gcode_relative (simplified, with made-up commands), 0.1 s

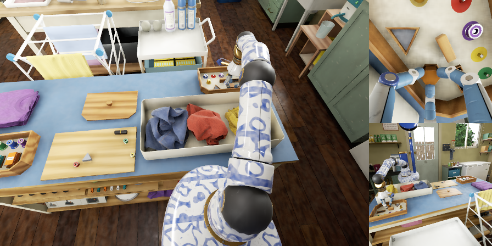R 676 -175 34, 0 1 -100, 50 -86 -1, 26, tips 0 -21 146, 18 11 146, -19 10 146. Base. Camera 9 144 738, 54 -5 -84, -10 -100 0

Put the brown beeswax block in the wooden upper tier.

G91 G1 X-0.1 Y0.1 Z-0.5 A0.0 B0.0 C0.0 S11.1
